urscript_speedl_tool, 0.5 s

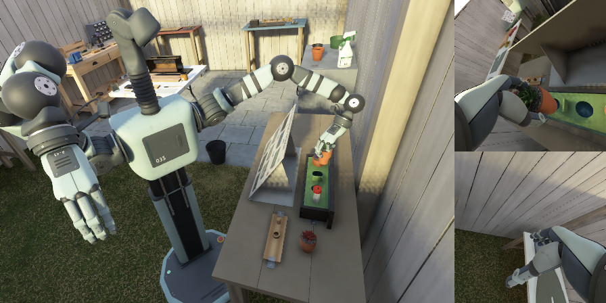R -244 298 271, 0 100 0, 54 0 -84, 81, tips 13 -10 103, 18 89 104, 3 90 105, -11 90 102. L 309 624 773, 0 100 0, 87 0 50, 47, tips 13 -9 104, 20 -70 105, 5 -68 105, -8 -36 47. Base. Camera 1693, -7 60 80, 99 12 0

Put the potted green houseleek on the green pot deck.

speedl(in_tool([0.000, 0.001, 0.000, 0.00, 0.00, 0.00]), a=5) # right
rq_move(0) # right
set_thumb([0.000, 0.000, 0.000]) # right
set_index([0.000, 0.000, 0.000]) # right
set_middle([0.000, 0.000, 0.000]) # right
set_ring([0.000, 0.000, 0.000]) # right
speedl(in_tool([0.069, 0.046, 0.146, 0.00, 0.00, 0.25]), a=5) # left
rq_move(152) # left
set_thumb([0.000, 0.000, 0.000]) # left
set_index([0.000, 0.000, 0.000]) # left
set_middle([0.000, 0.000, 0.000]) # left
set_ring([0.000, 0.000, 0.000]) # left
set_base([0.000, 0.000, 0.000])
